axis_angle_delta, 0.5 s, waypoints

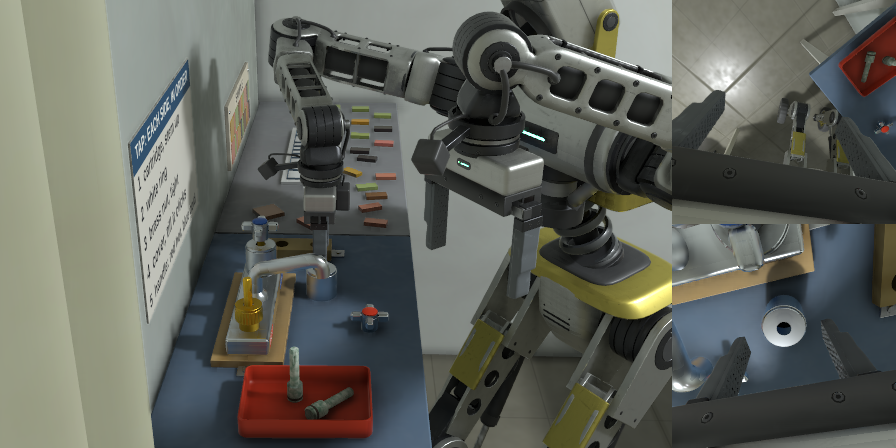R 348 -192 79, 0 0 -100, -58 -82 0, 71. L 477 292 317, 0 0 -100, 0 -100 0, 110. Base. Camera 1023 858 728, -50 -75 -43, -83 56 0

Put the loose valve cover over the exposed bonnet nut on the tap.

right position: 0.0 0.1 -4.7; rotation: 0.26 0.43 -0.86 0.1
left position: 0.0 0.0 0.0
base: 0.0 0.0 0.0
